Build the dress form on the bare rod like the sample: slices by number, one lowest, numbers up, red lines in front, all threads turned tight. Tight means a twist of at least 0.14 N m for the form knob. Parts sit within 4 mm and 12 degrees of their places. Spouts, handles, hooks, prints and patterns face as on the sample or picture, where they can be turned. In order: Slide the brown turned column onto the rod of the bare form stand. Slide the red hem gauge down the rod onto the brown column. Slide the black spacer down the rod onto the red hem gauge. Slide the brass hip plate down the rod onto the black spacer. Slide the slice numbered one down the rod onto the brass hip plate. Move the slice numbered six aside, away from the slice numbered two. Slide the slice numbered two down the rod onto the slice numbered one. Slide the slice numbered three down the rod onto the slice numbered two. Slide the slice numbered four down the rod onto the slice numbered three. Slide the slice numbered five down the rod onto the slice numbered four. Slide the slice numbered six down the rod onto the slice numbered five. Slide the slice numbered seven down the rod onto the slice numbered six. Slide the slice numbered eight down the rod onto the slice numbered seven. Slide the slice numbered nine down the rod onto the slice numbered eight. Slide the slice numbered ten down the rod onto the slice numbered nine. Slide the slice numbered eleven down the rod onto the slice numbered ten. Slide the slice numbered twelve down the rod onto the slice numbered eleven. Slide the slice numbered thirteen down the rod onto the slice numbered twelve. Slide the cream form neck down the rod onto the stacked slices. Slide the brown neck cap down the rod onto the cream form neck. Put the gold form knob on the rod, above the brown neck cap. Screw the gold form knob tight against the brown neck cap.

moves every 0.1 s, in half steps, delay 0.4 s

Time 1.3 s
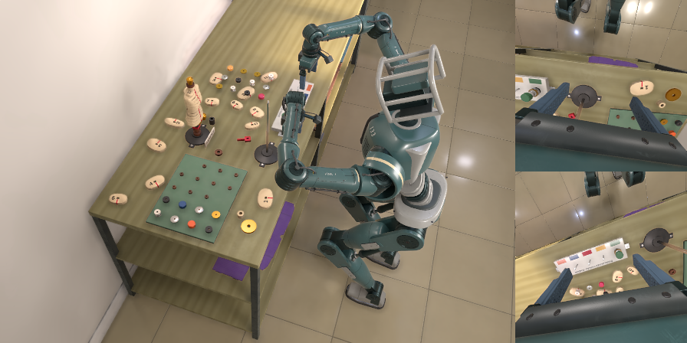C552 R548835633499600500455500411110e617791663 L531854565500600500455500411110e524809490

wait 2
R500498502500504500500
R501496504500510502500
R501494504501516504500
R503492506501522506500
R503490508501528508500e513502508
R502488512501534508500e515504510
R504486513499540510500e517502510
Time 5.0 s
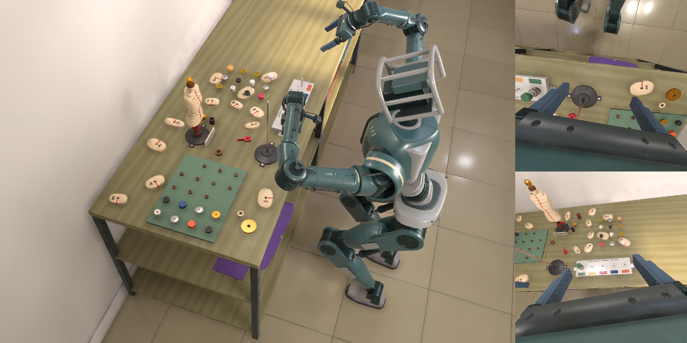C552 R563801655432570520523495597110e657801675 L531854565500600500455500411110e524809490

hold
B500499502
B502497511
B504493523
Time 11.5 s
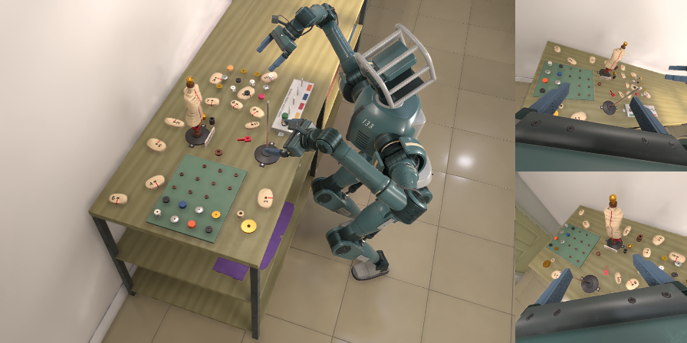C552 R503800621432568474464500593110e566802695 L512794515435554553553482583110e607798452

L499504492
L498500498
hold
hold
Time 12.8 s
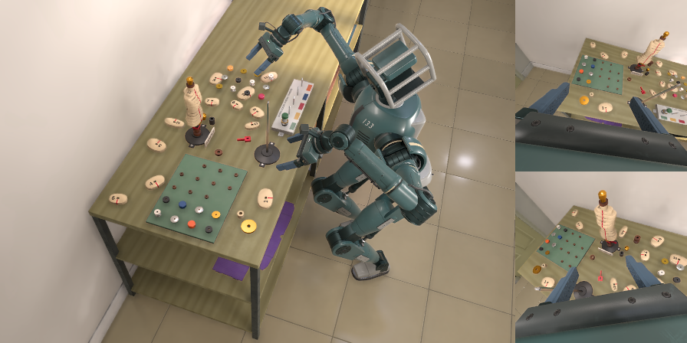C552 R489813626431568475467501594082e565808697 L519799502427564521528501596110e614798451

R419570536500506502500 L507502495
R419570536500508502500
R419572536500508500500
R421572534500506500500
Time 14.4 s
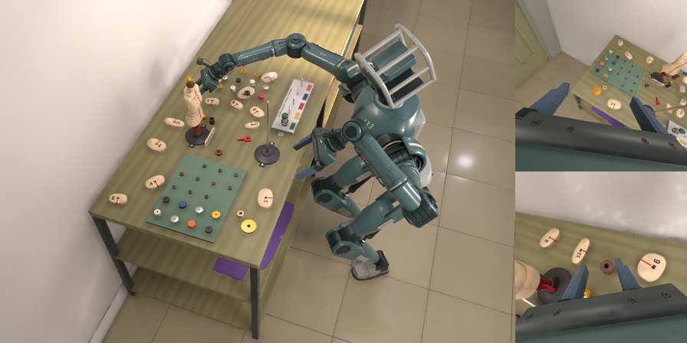C552 R424874654428568486482501598049e537827677 L527801495427568498498501600110e615799450

hold
R494518499
R488536498
R488542497
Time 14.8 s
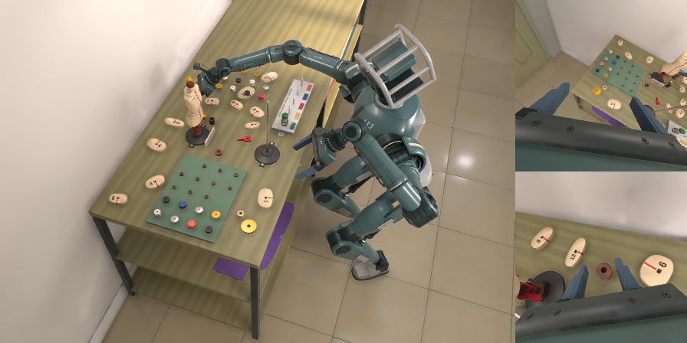C552 R421880654428568486482501598049e535831673 L527801495427568498498501600110e615799450

R490536497
R496528499
R498520500
hold
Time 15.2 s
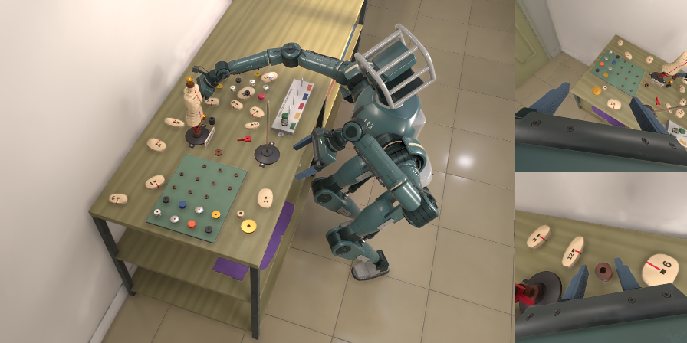C552 R420884654428568486482501598049e534833672 L527801495427568498498501600110e615799450

R500502500
hold
hold
R500500500500500500460
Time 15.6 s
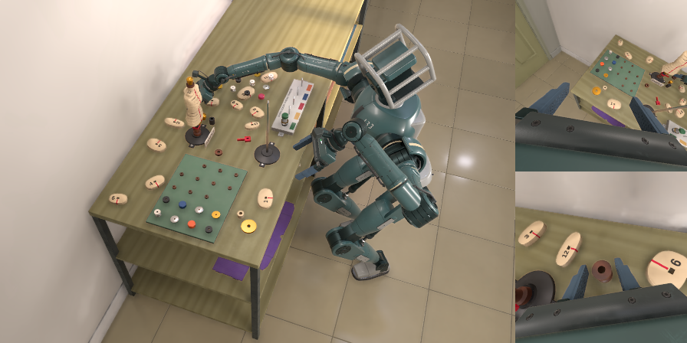C552 R419890654428568486482501598049e532837669 L527801495427568498498501600110e615799450

R500500500500500500460
R500500500500500500460
R500500500500500500464
hold
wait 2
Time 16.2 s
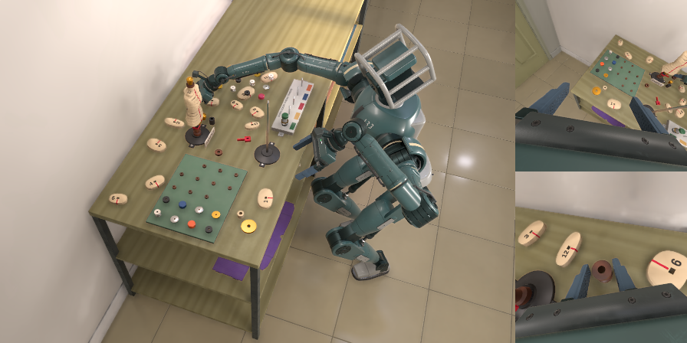C552 R419890654427567486482501598036e532837669 L527801495427568498498501600110e615799450

hold
R500472500500498500500
R504442497500496500500
R518420484500484500500
R534418468500470498500
R548418458500462500500
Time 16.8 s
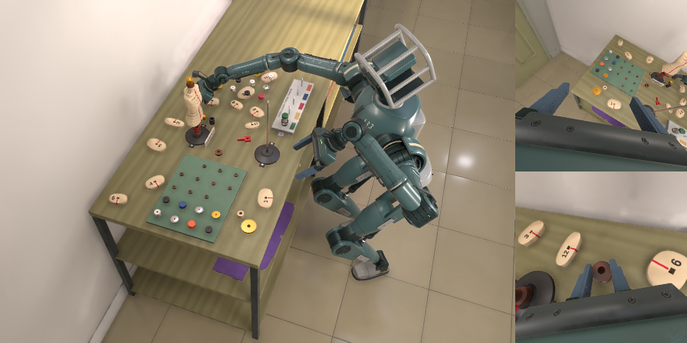C552 R419890654427567486482501598031e532837669 L527801495427568498498501600110e615799450

R557422449500460500500
R563424446500460500500e530468536
R568426442500460500500
R570428440500460500500
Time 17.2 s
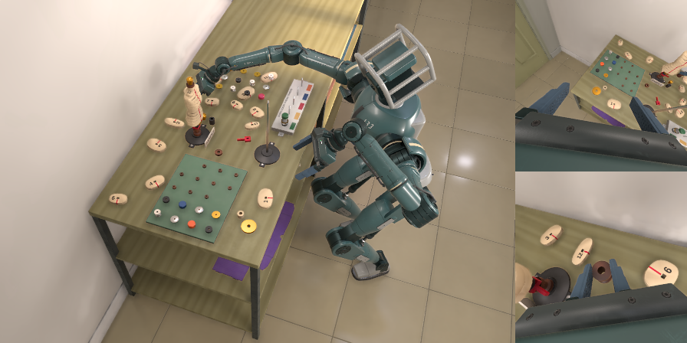C552 R422875650430568478471500596031e535831674 L527801495427568498498501600110e615799450

R570430438500462498500 L500500500
R572430439500462498500
R574432439498460498500
R575432437498460500500
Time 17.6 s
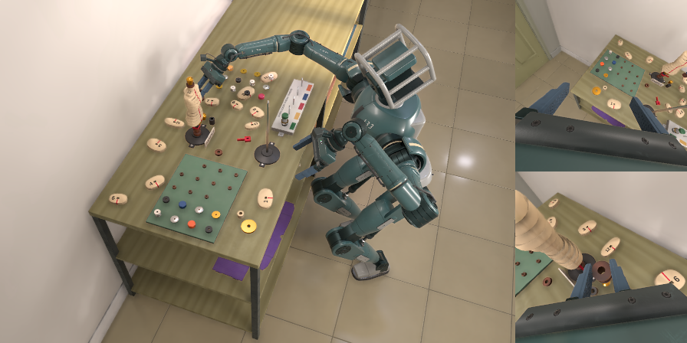C552 R436859639438568460445499583031e542825683 L527801495427568498498501600110e615799450

R577434437500462500500
R579436437500462500500
R579438437500462498500
R579440435500462498500
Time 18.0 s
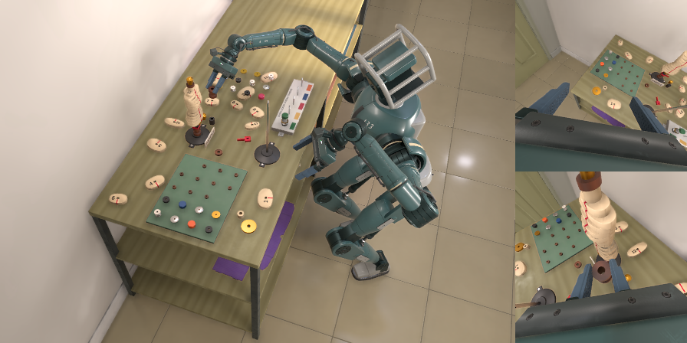C552 R451844627452568444424500565031e546821686 L527801495427568498498501600110e615799450

R579440437500464500500
R580442438498464500500e492476485
R582444440498462500500e492472483
R582446438500462498500
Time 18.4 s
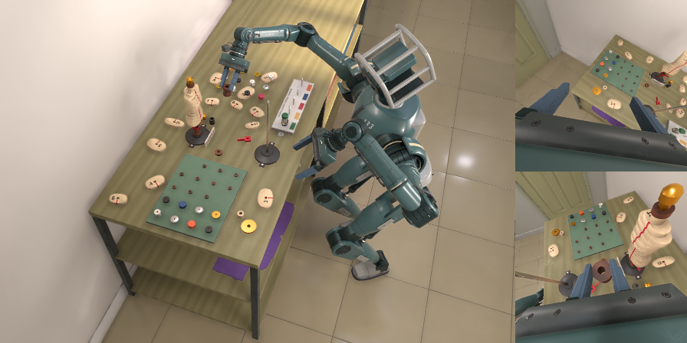C552 R468830614469568433409500541031e546818686 L527801495427568498498501600110e615799450

R582448438500464498500
R578454441500466500500
R571464451500470500500
R555484461498476500500
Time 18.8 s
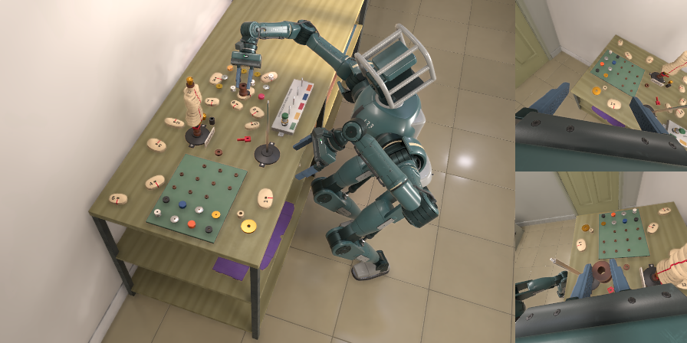C552 R485817601488568427401500515031e545813683 L527801495427568498498501600110e615799450

R540506471498482500500
R522520485500488500500
R507524495
R500516500
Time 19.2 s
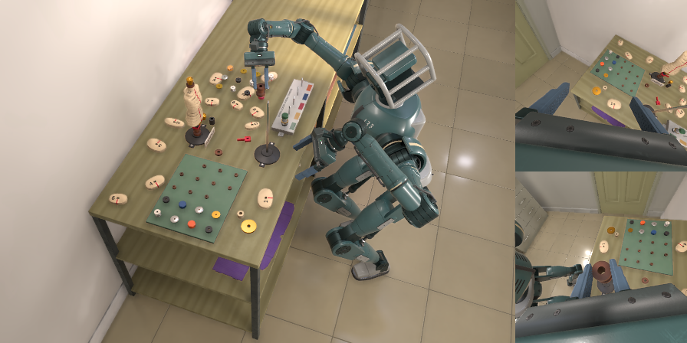C552 R502808589507568427400500491031e542808677 L527801495427568498498501600110e615799450

hold
hold
hold
R498506500
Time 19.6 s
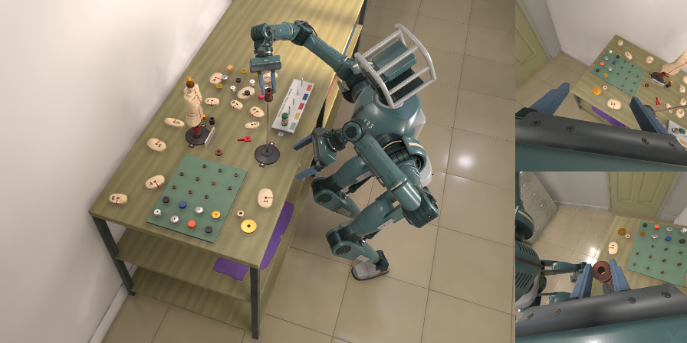C552 R508810585514568428402500481031e541809677 L527801495427568498498501600110e615799450

R498512500498500498500
R498516500
R500516500
R500516502
R500516502
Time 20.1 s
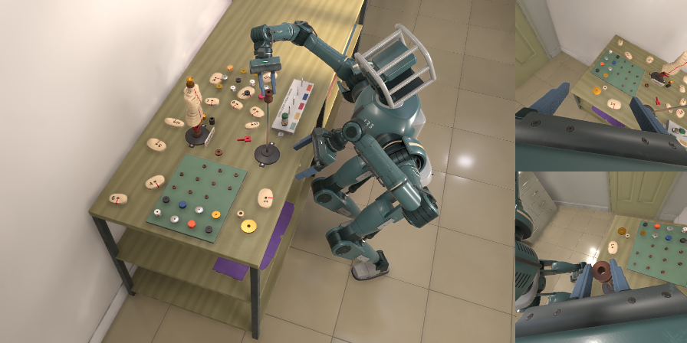C552 R508811585513568428402500481031e541810677 L527801495427568498498501600110e615799450

R500510500
hold
hold
R500522500
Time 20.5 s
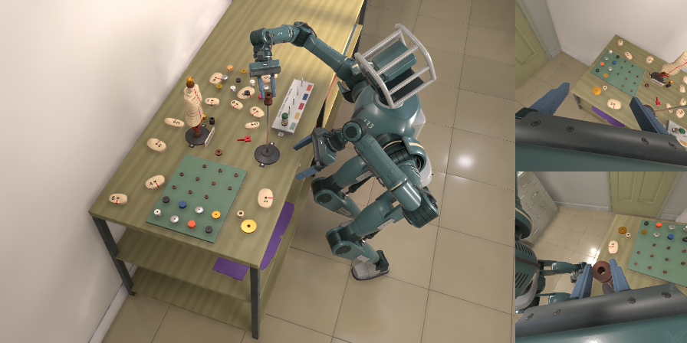C552 R508815585514567428402501481031e541812678 L527801495427568498498501600110e615799450

R502548500e508514515
R500574500
R500588500
R500602500
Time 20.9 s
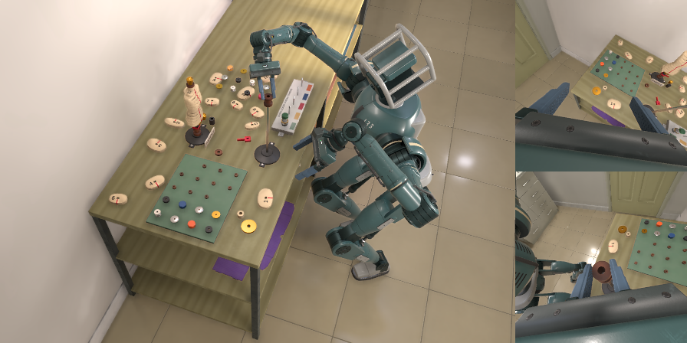C552 R508816585514567428402501481031e541812678 L527801495427568498498501600110e615799450

R500608500
R500610502
R500612502e506538513
R500612500e507534511
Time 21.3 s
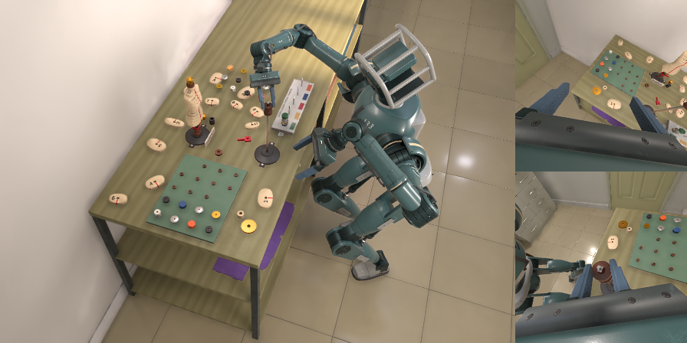C552 R508830585514567428402501481031e543818682 L527801495427568498498501600110e615799450

R500608500e503534506
R500598500e502536502
R500586500e500528500
R500572500
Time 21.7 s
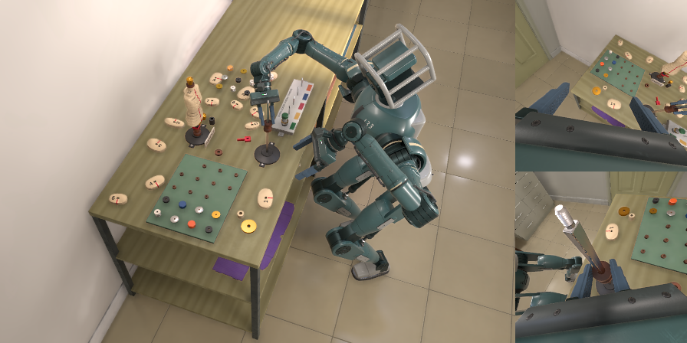C552 R508854585514567427402501481031e544827685 L527801495427568498498501600110e615799450

R500556500
R500542500
R500528500
hold
